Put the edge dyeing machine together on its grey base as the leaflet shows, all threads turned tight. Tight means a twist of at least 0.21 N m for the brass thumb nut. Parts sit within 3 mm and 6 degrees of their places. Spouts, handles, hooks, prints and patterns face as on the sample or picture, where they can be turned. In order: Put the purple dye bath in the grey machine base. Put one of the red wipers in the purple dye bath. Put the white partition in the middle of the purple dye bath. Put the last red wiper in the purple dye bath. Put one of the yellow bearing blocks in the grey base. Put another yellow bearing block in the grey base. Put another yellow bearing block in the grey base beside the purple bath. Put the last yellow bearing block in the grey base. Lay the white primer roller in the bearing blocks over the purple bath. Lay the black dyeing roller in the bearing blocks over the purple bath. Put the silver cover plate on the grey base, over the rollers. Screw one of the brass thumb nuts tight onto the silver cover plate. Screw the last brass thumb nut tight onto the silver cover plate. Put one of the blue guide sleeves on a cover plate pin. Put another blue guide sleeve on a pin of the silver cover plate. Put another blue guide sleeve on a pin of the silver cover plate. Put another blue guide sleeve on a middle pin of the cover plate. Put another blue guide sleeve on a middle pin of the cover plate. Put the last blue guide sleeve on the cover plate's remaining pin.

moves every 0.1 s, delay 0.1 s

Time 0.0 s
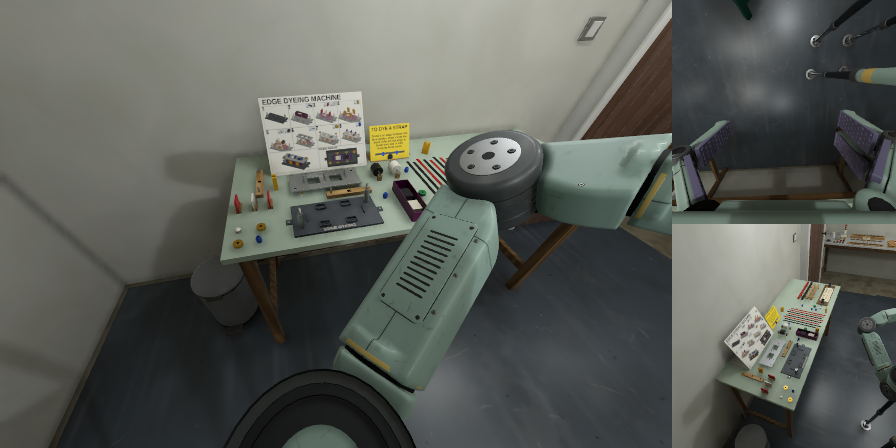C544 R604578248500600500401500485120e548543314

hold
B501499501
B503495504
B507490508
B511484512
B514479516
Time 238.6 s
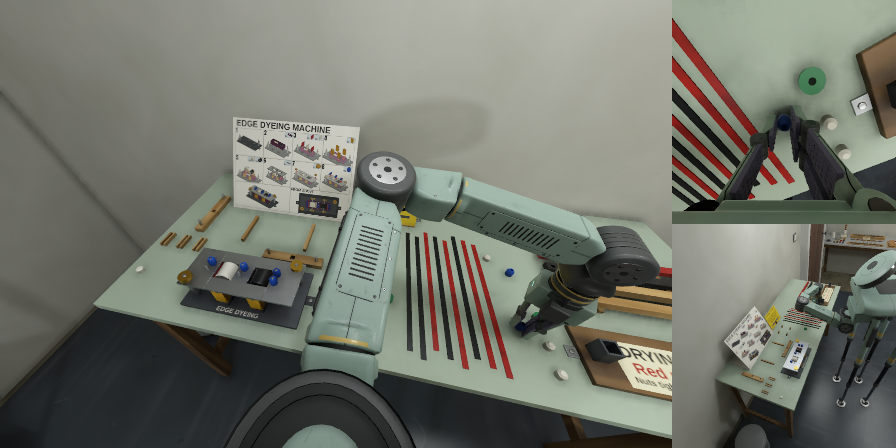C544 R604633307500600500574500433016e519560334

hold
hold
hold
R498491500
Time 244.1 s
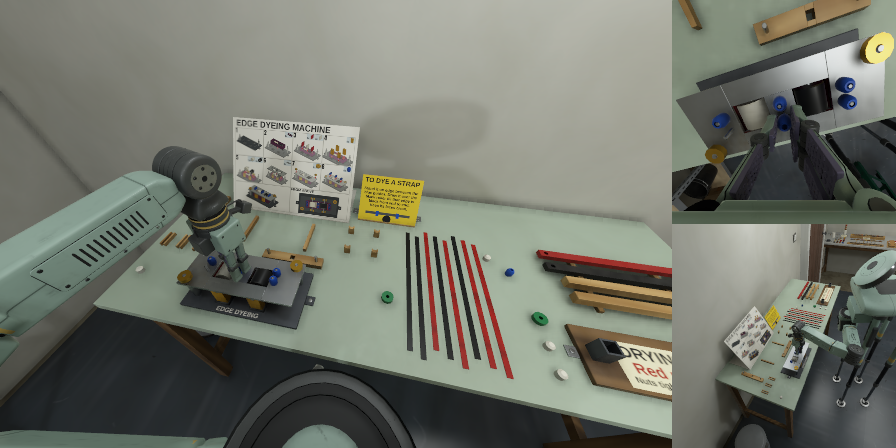C544 R443612330500600500588500452015e408560248

R500506500
R500502500
hold
hold
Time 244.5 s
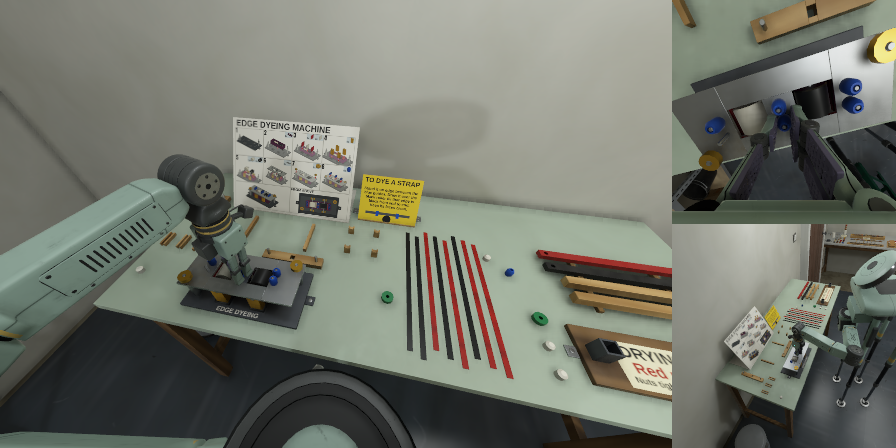C544 R443614330500600500588500452015e408561248

R500501500500500500510
R500501500500500500507
R500500500
hold
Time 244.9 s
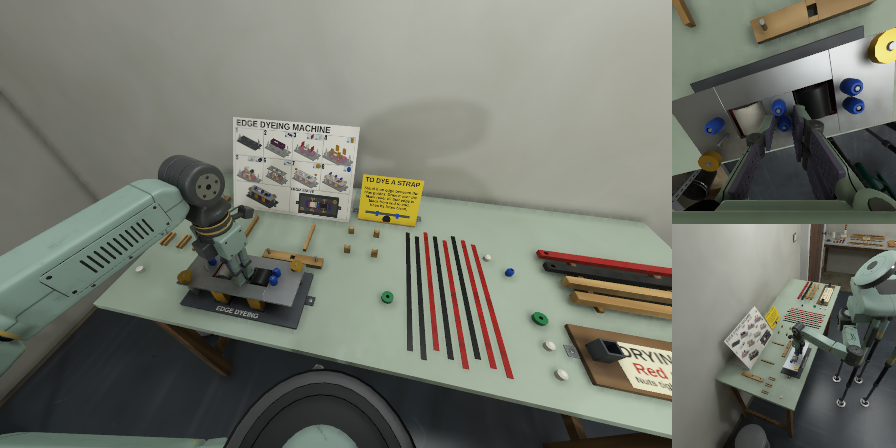C544 R443614330500600500588500452022e408561247

R500494500
R500483500
R505478500500500500513
R514480501
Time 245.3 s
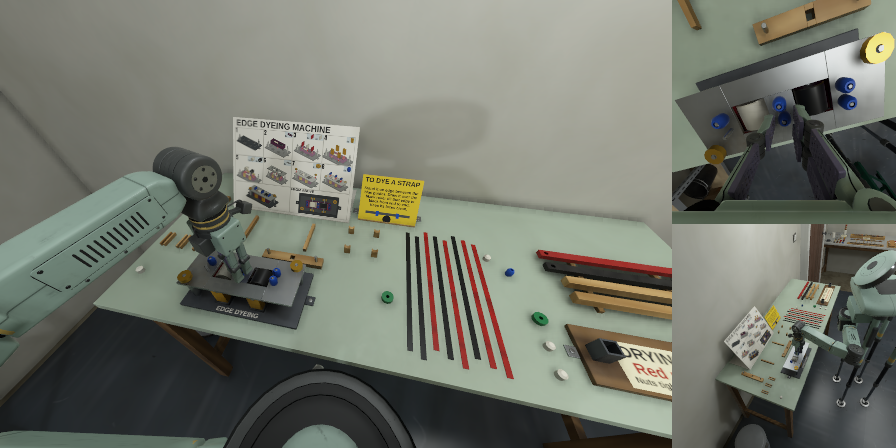C544 R444610330500600500588500452022e409559247

R527486503
R542494504
R551500504
R555503504500501499500
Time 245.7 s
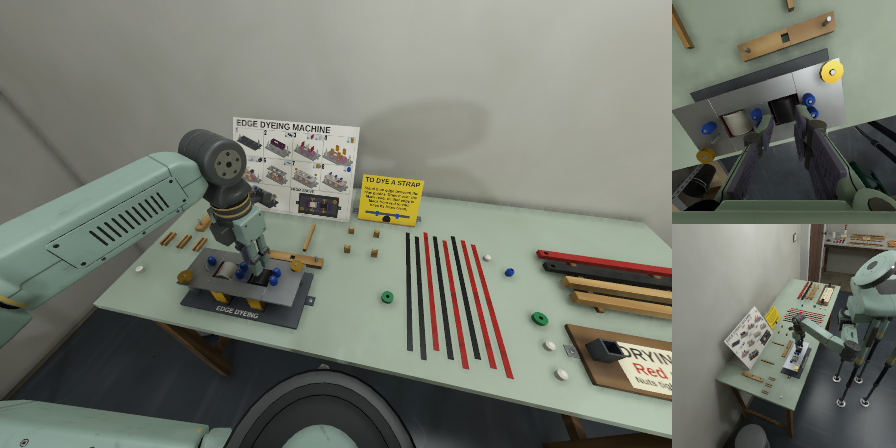C544 R458605331500600500588500452030e410554253

R556504504
R557505505
R557505505e515490545
R556504505e515504551
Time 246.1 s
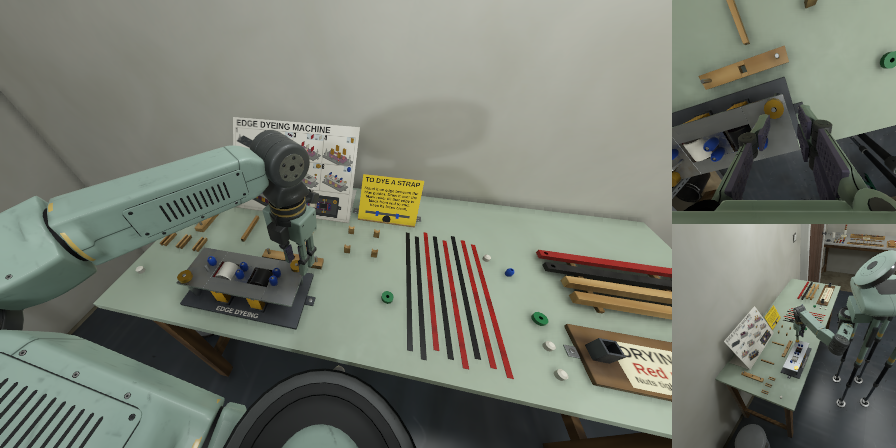C544 R481607333500600500587500451035e414549269

R556504504501501500500e519506553
R555505505
R555505505e528502550
R556504505500501499500e532510552
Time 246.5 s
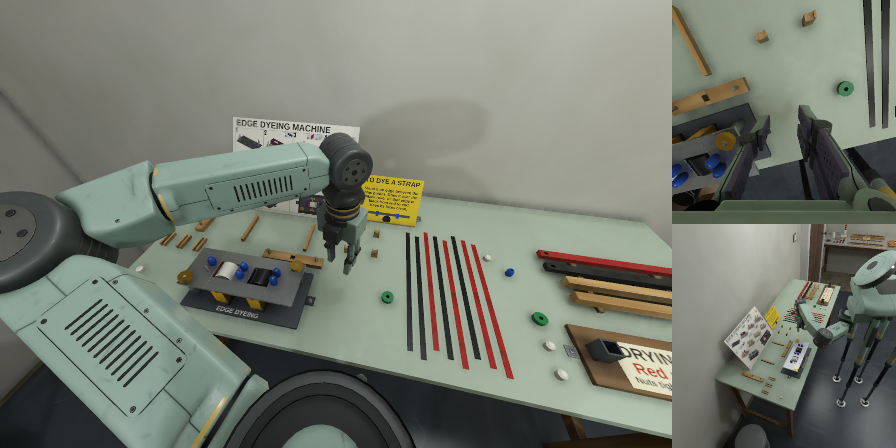C544 R505609335499600500587501450035e423548291

R557505504e537506549
R556504504
R555504504
R556504505e546498535
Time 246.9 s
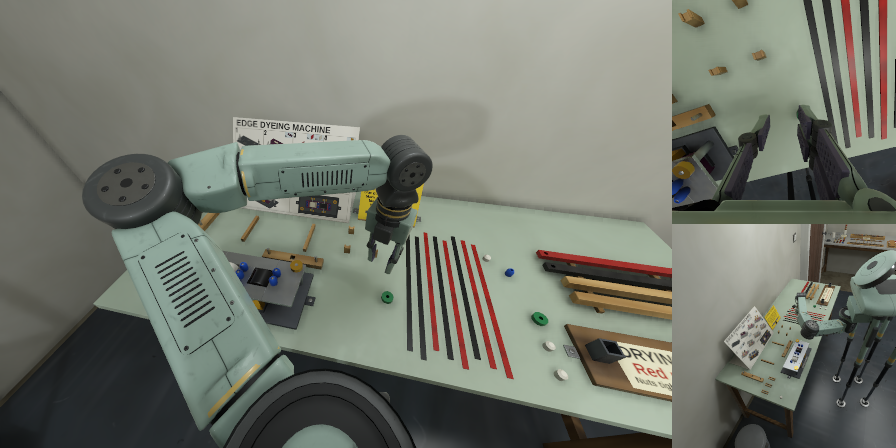C544 R529611337499600500586500450035e439549312

R556504506e547513536
R555504505500501499500e549516533
R556505504e552509527
R556504505
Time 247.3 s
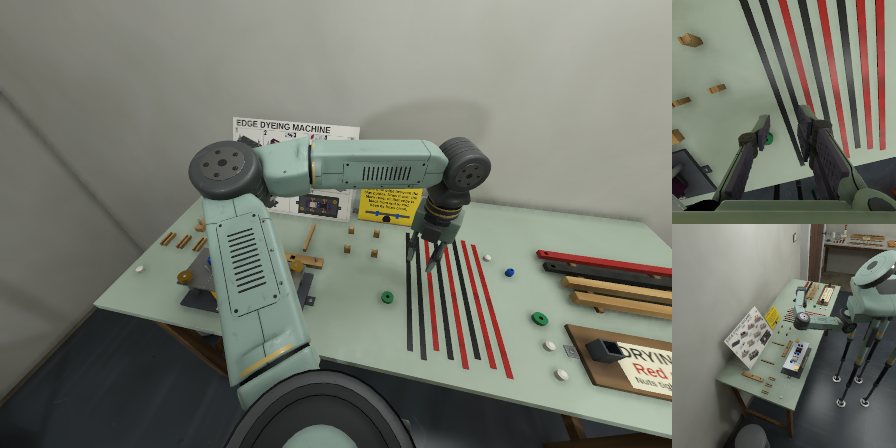C544 R554613338500600499586500449035e461552327

R555504505
R555504505
R556504505501501499500
R555504505
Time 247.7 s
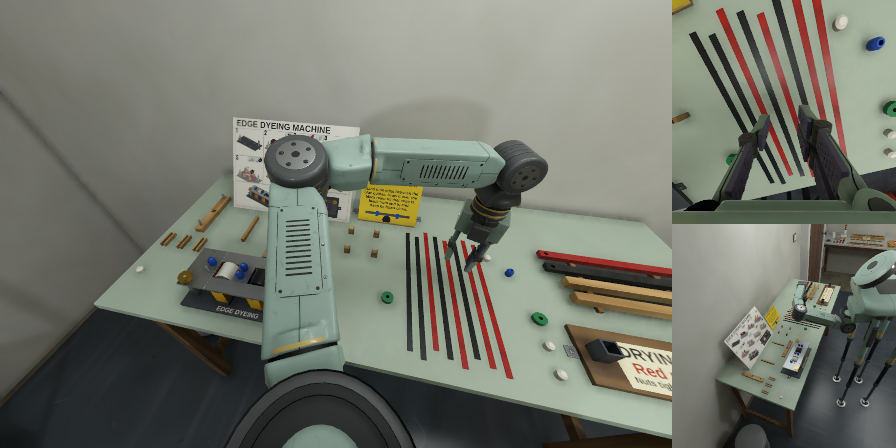C544 R578615340499600499586500449035e485553335

R554504505
R555505506
R554506506
R552509505501501499500
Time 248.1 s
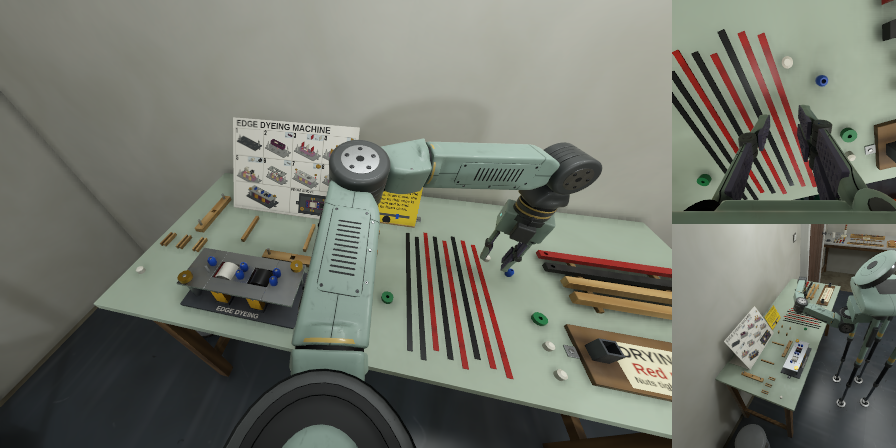C544 R601617342499600499586500448035e508556335

R541512504
R523515503
R510514503
R503507503
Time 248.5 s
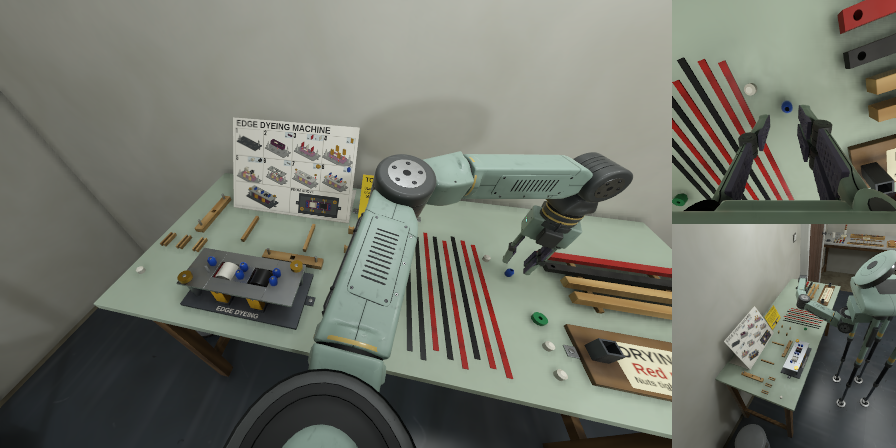C544 R616622343500600500585500448035e526560332

hold
hold
hold
R500500500
